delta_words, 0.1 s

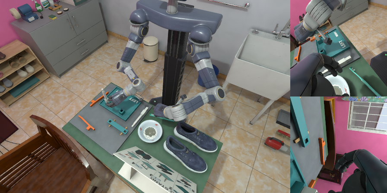R -274 879 631, -72 58 38, -50 -5 -86, 48, tips 15 15 124, 24 78 125, 6 78 125, -10 41 64, -22 39 58. L 69 849 504, 13 98 18, 80 0 -60, 48, tips 15 -16 124, 24 -78 125, 6 -78 125, -10 -40 66, -22 -39 60. Base. Camera 1039, -4 80 60, 100 5 0

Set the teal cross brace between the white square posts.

R right 15 down 9 near 45 tipnear 7 cw 1 tipright 12 open 1t500500500i500501500m500500500r500500502l500500501 L right 16 up 11 near 6 tipaway 0 close 1t500500500i500500500m500500500r500500501l500500500 B500500500
